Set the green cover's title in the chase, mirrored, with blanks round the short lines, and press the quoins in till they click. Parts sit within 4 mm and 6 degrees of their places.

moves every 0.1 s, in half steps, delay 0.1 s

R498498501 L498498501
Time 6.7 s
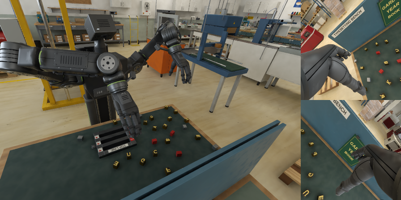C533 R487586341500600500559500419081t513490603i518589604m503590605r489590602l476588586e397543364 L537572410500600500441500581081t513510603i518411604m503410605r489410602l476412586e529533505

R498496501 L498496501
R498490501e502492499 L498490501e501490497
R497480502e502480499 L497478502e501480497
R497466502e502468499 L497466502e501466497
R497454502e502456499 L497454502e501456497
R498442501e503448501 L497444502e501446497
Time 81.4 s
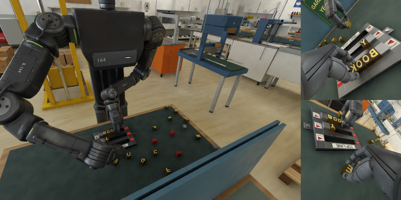C533 R469642345500600500537500593019t513522604i520554606m505554606r492535547l482535543e396570335 L459648395503600500452501588020t513478605i520446605m505445605r491464547l482465543e492593477

R487466539498564501500 L499496503t500502500i500498500m500498500
R486484545497574502500 L499476503t500502500i500498500m500498500e511502498
R484492546497578502500 L505454504t500503500i500497500m500497500e510500505
R487494546498580501500 L529450505498504501500t500507500i500492500m500493500r500500502l500500502e513490525
R487496546498580501500 L561458511499506503500t500506500r500501503l500501503e519480545
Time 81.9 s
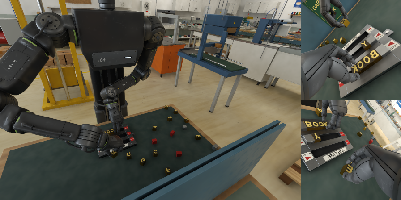C533 R466637352497600498573504568019t513522604i520554606m505554606r492535547l482535543e382568339 L460644395503600500452502588027t513481605i520442606m505442606r491464547l482465543e493593478

R488496548498580501500 L603474517501512502500t500504500r500501506l500501505e537470562
R488496548499580503500 L635488523500514500500r500501505e574468564
R488496548499582503500 L658494525500518500500e614470556
R488498545499582503500 L668496526497518499500l500500501e645468543
R489498542499582503500 L670496525498520501500r500500502l500500501e665458533
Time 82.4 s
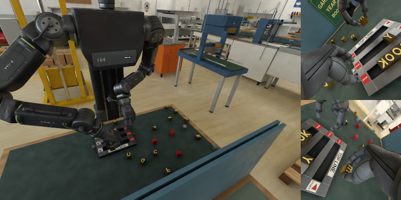C533 R463637361494600499598506520019t513522604i520554606m505554606r492535547l482535543e372572350 L482640399501600500460500591038t513486605i520436606m505436606r491466553l482466548e509587489

R488498541499582503500 L670496525500520500500e675442522
R486498542499582503500 L670498525500520500500e677424514
R485500543500582504500 L670498525500518500500l501500501e673406504
R485502543500582504500 L669498523500518500500e663390496
R484506541500582504500 L669496523500518500500e651376485
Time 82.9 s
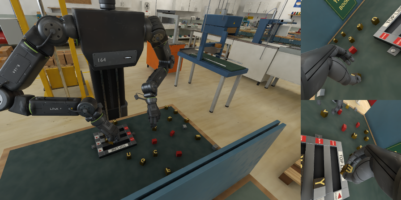C533 R461637370493600504594508466019t513522604i520554606m505554606r492535547l482535543e368582368 L515640404500600500472500596038t513486605i520436606m505436606r491466555l482466549e543572491

R484510541500582504500t500514496i499491497r500501499 L670496525500518500500l500501500
R482516542500580504500 L667498524500518500500
R482518540502574503500e518536621 L653506521500518500500l500501500
R485518536502566503500e520528629 L635516519500516500500
R488514529502552503500e519520616 L606522514502512499500
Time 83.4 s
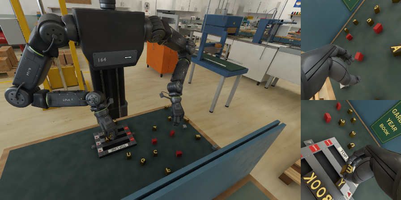C533 R458639378494599509563511423019t512522604i520553605m505554606r492536547l482535543e370589390 L548641408499600500485500599038t513486605i520436606m505436606r491466555l482467550e565549486

R490512521502538503500e518510593 L577524510501508497500
R492508514 L545516507
R494504506501512502500 L521510503
hold
L500500500500500500500
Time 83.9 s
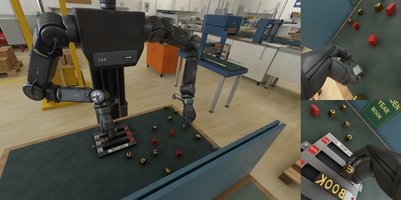C533 R457641381495599511545512412019t512522604i520553605m505554606r492536547l482535543e372590402 L561645410500600500489500599038t513486605i520436606m505436606r491466555l482467550e568547484

hold
R498500501
hold
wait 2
R497500499t502515496m500492496 L496498498
R496500498 L495498496
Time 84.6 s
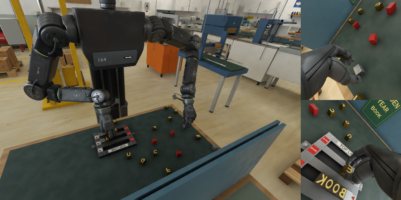C533 R457641381494599511545512411019t512522604i520553605m505554605r492536547l482535543e372590402 L561645410500600500489500599038t513486605i520436606m505436606r491466555l482467550e568547484

hold
hold
hold
hold
R502506499497502499500 L499512498500502500500t500494500i500506500m500506500
R502512499496504498500e507502522 L501524497500504500500
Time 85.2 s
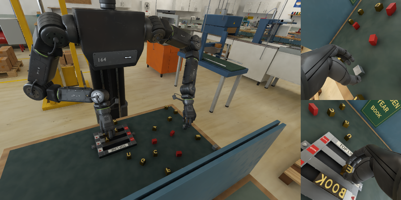C533 R457641381495599511544512411019t512522604i520553605m505554605r492536547l482535543e372590402 L560645410500600500490500599036t513485605i520436606m505437606r491466555l482467550e568548483

R502518499e509502530 L501530497t500494500i500506500m500506500
R500520500e508500531 L500526500t500495500i500506500m500506500
R500520500e507500529 L498516501t500495500i500506500m500506500
R499518498e507500526 Lt500495500i500506500m500506500
R498512497e508500523 Lt500498499i500502499m500501499
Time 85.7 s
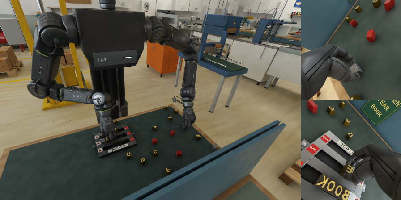C533 R457645381496599510543511410019t512522604i520553605m505554605r492536547l482535543e374590408 L561649409500600500491500600021t513479605i520445606m505445606r491466555l482467550e567551483

R500508496497500499500e507498522 Lt500492498i499503499m500503498
R498506497493500497500e501496521 Lt501486496i499506498m500505497r500500498l501500498
R497508502487500494500e494492520 Lt501483495i499508498m500507497
R493510504483500492500 Lr500500498
R493510504482500490500 L499496498m499508498r500500498l501500498
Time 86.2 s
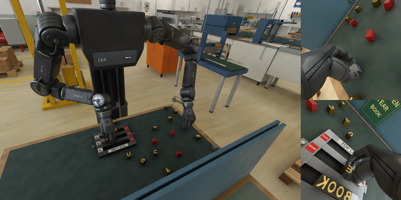C533 R457647380498600504543505410019t512522604i520553605m505554605r492536547l482535543e373589412 L561650409500600500491500600019t513477604i520446605m506446605r491466553l482467548e566552483

R490508504 L499478498t502485496r500500498
R491506501492500495500 L499460498r500500498l501500498
L499462498
Lr500500498l500500498
L497488499
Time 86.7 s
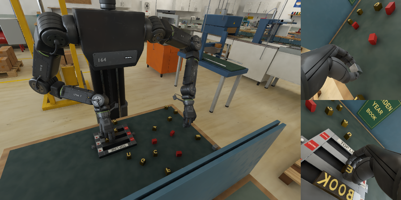C533 R456648381501600498543498410019t512522604i520553605m505554605r492536547l482535543e372588413 L561645409500600500491500600019t513478604i520446606m505446606r492466551l483467546e568547483

Rt503515496m500493498
Lm500507497r500499498l500499499
hold
R497500499t501512497i499494498m499495498 L494494499500502500500
Rt500504499i499498499m500498499 L482470497500514500500
R497502499t500499500i500501500m500501500 L462446496502530499500r500499499l500499499
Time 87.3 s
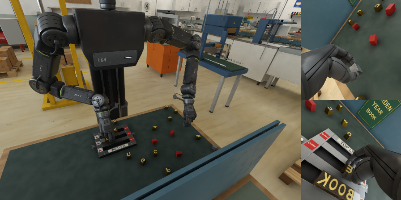C533 R456648381501600498543498410019t513522604i520554605m505554605r492536547l482535543e372588413 L560644409500600500492500600019t513478604i520446606m505446606r492465548l482466544e569545483

Ri500501500m500501500 L435450491503552501500
R497498499t500498500i500502500m500502500 L413468489504570500500
R497476499t500497500i500502500m500502500 L403484488504580500500
R499456498500498500500t500494500i500507500m500506500r500499501l500499501 L398492489503584498500
R507448493500486500500t500494500i500508500m500508500l500500502 L393494488503588501500
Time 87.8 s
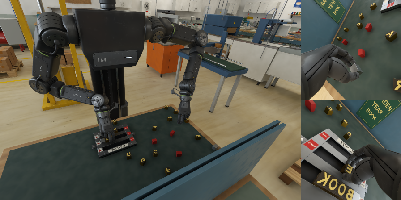C533 R456647380501600498543498410025t513519604i520557605m506557605r492536547l482535543e371588413 L547637408501600502530497595019t513478605i520446606m505446606r492464548l482465543e574540476

R519456485500472500500t500496500r500499504l500499503 L388496488503590501500
R533472474500452500500l501498504 L385496487503590501500
R544486465500436500500r500499506l501498504 L384496486503590501500
R551494461500426500500l500500503e505512369 L386498485503590501500
R553498460502422499500r500500503l500500502 L389498485502590499500
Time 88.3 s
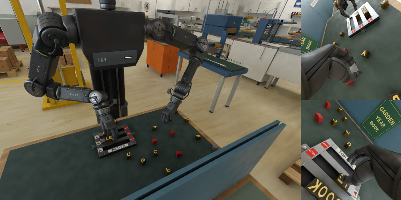C533 R461640377501600498565498424038t513514604i520564605m506564605r492534552l482533548e371590399 L526637406504600503578495562019t513478605i520446606m505446606r492464548l482465543e574552468

R553500457503420501500r500500502 L390498487502590499500
R553500457503418501500l500500501 L391496489501588497500
R554498459500418500500 L391496489501588497500
R554498459502418499500 L393496488501588497500
R554498459502420499500l501500501 L393498488500588496500
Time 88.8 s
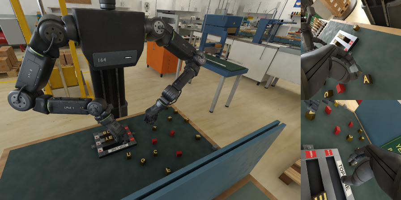C533 R473640369500600499595499470038t513514604i520564605m506564605r492534555l482533549e376589371 L505637403507600500600493506019t513478605i520446606m505446606r492464548l482465543e568569453

R555498456502420499500 L394498489500588496500e446570378
R555498456500420500500 L392498490498586497500e445552357
R556496457500420500500 L392496490498586497500e444528334
R556496457500420500500 L395498491498586497500e437508318
R556498457502420499500 L398500492498586497500e423488312
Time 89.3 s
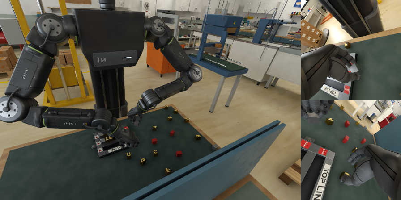C533 R483640361500600499597500524038t513514604i520564605m506564605r492534555l483533550e390582348 L483637400508600495586490449019t513478605i520446606m505446606r492464548l482465543e557579425

R559504458502420499500 L408510492498580497500e414478327
R557510459502420499500 L419520495498570497500e409472349
R553514464500426500500 L437522495499554498500e420474385
R547516470500434500500 L456520497499540498500e437482424
R538516478499448498500 L474512500e460490459
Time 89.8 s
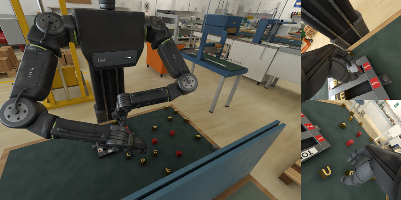C533 R494643352499600500571500570038t513514604i520564605m506564605r492534555l483533550e411577339 L466640398506599490551488415019t513478605i520446606m505446606r492464548l482465543e541575397

R528512485499462498500
R516508492 Lt500485496r500499499l500499500
hold
R503500501500496500500
hold
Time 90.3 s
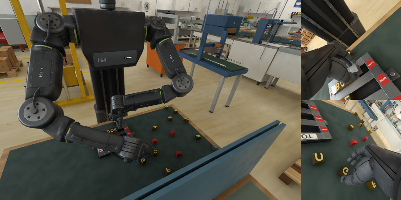C533 R499645349500600500555500584038t513514604i520564605m506564605r492534555l483533550e419576339 L464641398506599489545488412019t513478604i520446606m505446606r492464547l482465543e538575394

L498498501
hold
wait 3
R500498504 L502500503
hold
hold
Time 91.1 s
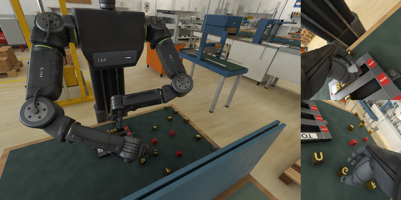C533 R499645350500600500555500584038t513514604i520564605m506564605r492534555l483533550e420576339 L464641398506599489545488412019t512478604i520446606m505446606r492464547l482465543e539575395

hold
L499498503
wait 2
R498512501500496500500t500505500i500495500m500495500 L498504501502504503500
R497522499500492500500 L498510501503506505500
R498528501t500505500i500495500m500495500 L498516501
R498526501t500504500i500495500m500494500 L499518503t502485496i499508498
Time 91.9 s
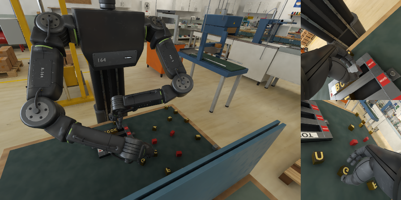C533 R499647349500600500553500585030t513517604i520560605m506560605r492534555l483533550e421577340 L464642398504599490544489411019t512478604i520446606m505446606r492464547l482465543e538575395

Rt500504500i500495500m500494500 L499518503
Rt500504500i500495500m500494500 L499516503
R498502501t500504500i500495500m500494500 L499512506
Rt500501500i500499500m500499500 L497508507501500502500
Rt500507498i499498499m499497498l500500499 L498506504505500504500
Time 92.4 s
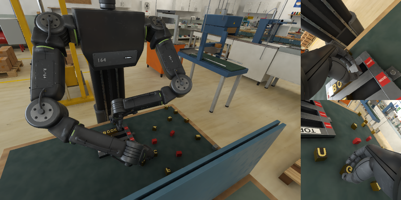C533 R499649349500600500552500586021t513520605i520554606m506554606r492534555l483533550e422578341 L464645399503600491543490410019t513478605i520446606m505446606r492464547l482465543e538576396

Rt501513496i499495498m499495497r500500498l500500498 L500508500511500507500
Rt501516496i499493498m499493497 L500510496515500509500
R499496503r500500498l500500498 L498512494517500508500
R499478503i499493498m500492497r500500498l500500498 L497510495513500506500
R499460503r500500498 L495506496508500505500
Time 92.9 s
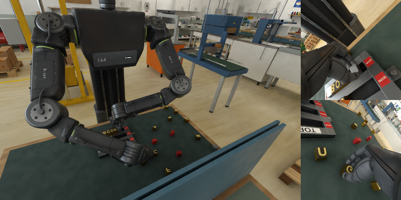C533 R499649349500600500552500586019t513522604i520554605m505554605r492534553l482533548e422578340 L464647398499600499543500410019t513478605i520446606m505446605r492464547l482465543e537578397

R499460503i499492498r500500498l500500498
hold
Rr500500498l500501498
hold
Rr499500498l500501498
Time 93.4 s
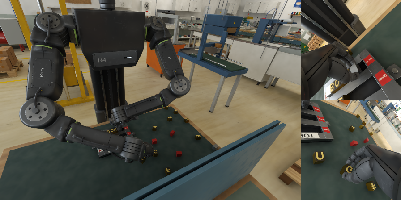C533 R498644349500600500552500586019t513522604i520554605m505554605r492534550l482534545e420576339 L463648398497600502543503410019t513478605i520446606m505446605r492464547l482465543e536578397

hold
R497492502500498500500 Lt501488497i499506498m500505498
R487468506498492501500r500501499l500501499 L498500501t500496499i500502499m500502499
R474446512498482501500 Lt500501500i500499500m500499500
R457450518497472502500 L499502503t500501500i500499500m500499500
R441468523496464500500 L499496503t500502500i500498500m500498500
